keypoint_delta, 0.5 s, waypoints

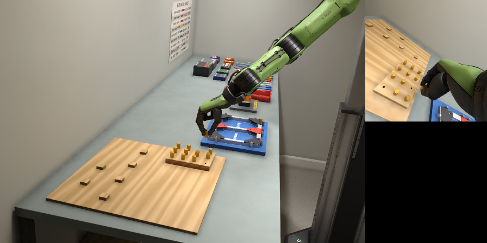R 118 492 1193, -3 100 2, -96 -4 29, 3, tips 14 37 124, 24 56 126, 6 54 125, -10 42 57. Base. Camera 592, 3 36 93, 100 -7 0

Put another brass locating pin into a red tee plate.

R598494569484500504495499508t503513496i498491497m500495498r500500500 B500500500
